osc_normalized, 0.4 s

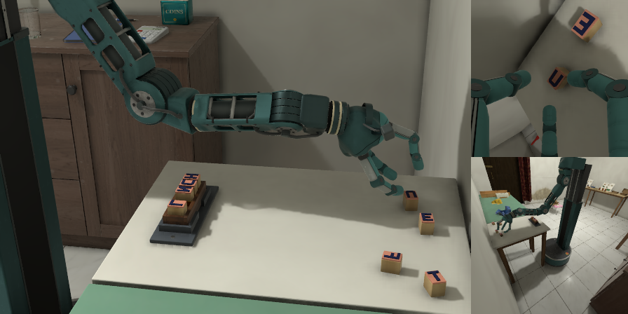R 736 19 67, 64 17 -75, -72 -20 -66, 51, tips 0 -34 152, 29 16 152, -29 17 152. Base. Camera 791 -1124 642, -28 86 -43, 95 30 -3

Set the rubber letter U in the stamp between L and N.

[0.112, 0.024, -0.134, 0.000, 0.000, 0.000, 0.32, 0.000, 0.000, 0.000, 0.000, 0.000, 0.000, 0.000, 0.000, 0.000, 0.000, 0.000, 0.000]
